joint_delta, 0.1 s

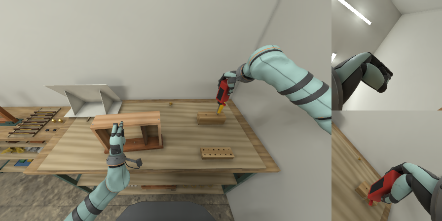R joints 58 66 -31 109 89 -98 72, 527 -267 396, 12 0 -99, 99 9 12, 34, tips -2 15 102, 20 60 105, 4 64 106. L joints -6 27 -36 124 -101 -61 127, 386 171 333, 99 9 8, 8 1 -100, 0, tips 18 -37 68, 15 -40 105, 5 -37 63. Torso joints 387. Base. Head 0 42. Camera 87 -9 684, 73 0 -68, 0 -100 -1

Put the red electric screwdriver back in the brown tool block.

R509496494504502490512485t506523495i498491498m499488496 L496506505502501498510500t500500500i500500500m500500500 B505484500
